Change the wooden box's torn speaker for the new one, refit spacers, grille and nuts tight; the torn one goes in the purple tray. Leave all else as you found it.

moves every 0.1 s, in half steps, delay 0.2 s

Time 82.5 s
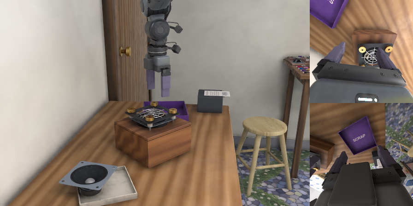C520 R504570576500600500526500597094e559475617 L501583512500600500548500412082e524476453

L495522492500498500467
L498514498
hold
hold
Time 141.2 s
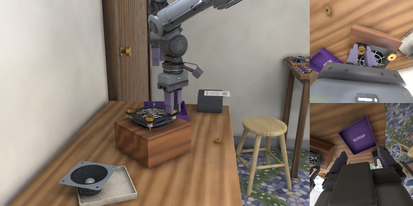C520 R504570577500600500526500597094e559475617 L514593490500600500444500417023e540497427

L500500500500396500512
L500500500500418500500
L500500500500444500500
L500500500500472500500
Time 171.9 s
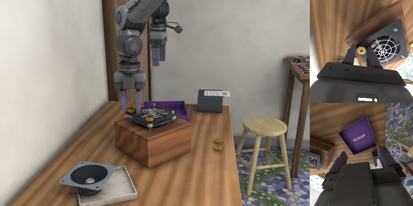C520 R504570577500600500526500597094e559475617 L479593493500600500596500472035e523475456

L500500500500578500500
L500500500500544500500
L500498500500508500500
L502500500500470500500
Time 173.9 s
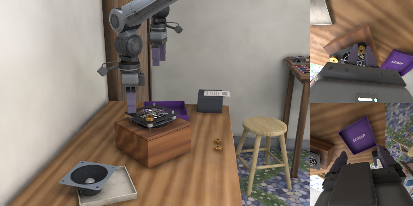C520 R504570577500600500526500597094e559475617 L480592493500600500470500596023e528491450

L498500498500392500500e506514496
L498500498500392500500
L498500498498392500500
L500500498498392500500
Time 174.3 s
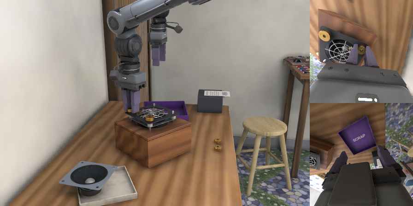C520 R504570577500600500526500597094e559475617 L480592493500600500409500542023e530495449

L500500498500392500500
L500500498500392500500
L500500498500392500500
L500500498500392500500
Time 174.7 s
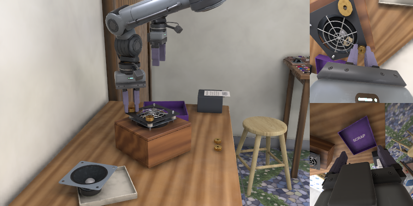C520 R504570577500600500526500597094e559475617 L480592493500600500408500461023e532500449

L500500498500392500500
L500500498500392500500e504510502
L500500498500392498500e500502502
L500500498500392500500
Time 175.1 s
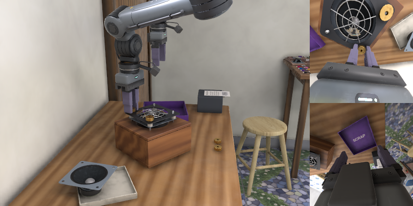C520 R504570577500600500526500597094e559475617 L479592493500600500467500406023e534503449

L500500500500394500512e504508502
L500500500500406500500
L500500500500424500500
L500500500500456500500
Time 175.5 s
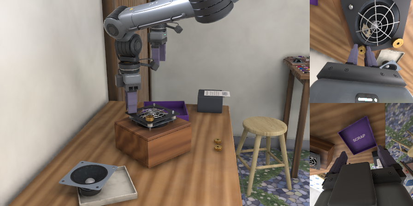C520 R504570577500600500526500597094e559475617 L479592493500600500546500411023e534505449

L500500500500486500500
hold
hold
hold
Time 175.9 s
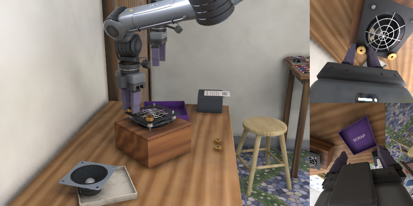C520 R504570576500600500526500597094e559475617 L479592493500600500568500427035e535506450

hold
L500498500500532500500
L500498500500568500500
L500500500500590500500
L500500502500602500500
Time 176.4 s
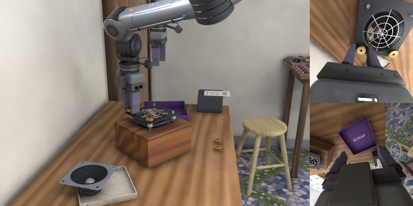C520 R504570576500600500526500597094e559475617 L479592493500600500548500412035e534505449

L500500502500606500500
L500500500500608500500
L500500500500608500500e490478497
L500500500500608500500
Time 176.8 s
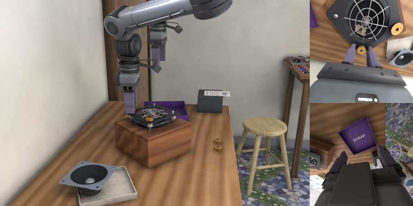C520 R504570577500600500526500597094e559475617 L480592493500600500470500405035e533501449

L500500500500608500500
L502500500500608500500
L500500500500608500500
L500500498500608500500
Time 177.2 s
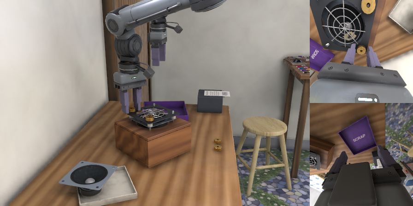C520 R504570576500600500526500597094e559475617 L480592493500600500409500459035e531497449

L500498500500608500500
L500500500500608500500e490474503
L500500502500608500500
L500500500500608500500
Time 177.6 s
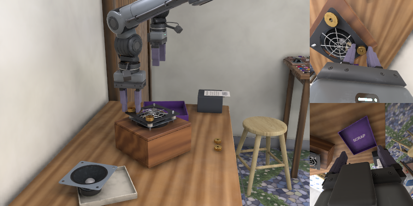C520 R504570576500600500526500597094e559475617 L480592493500600500408500539035e529493449

L500500500500608500500
L500500500500608500500
L500500500500608500500
L500500500500608500500
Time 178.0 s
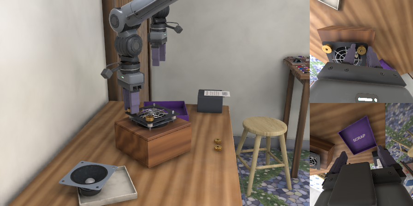C520 R504570576500600500526500597094e559475617 L480592493500600500468500595035e527488450

L500500500502608500500
L500498502502608500500e491468507
L500498500500608500500
L500500500500608500500
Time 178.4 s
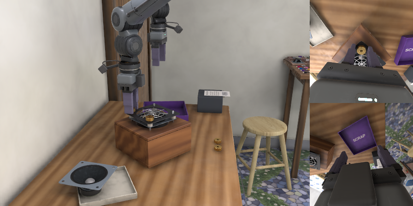C520 R504570576500600500526500597094e559475617 L480592493500600500549500587035e526483452

L500500500500608500500
L500500500500608500500
L500500500500606500500
L500500500500606500500e497488508
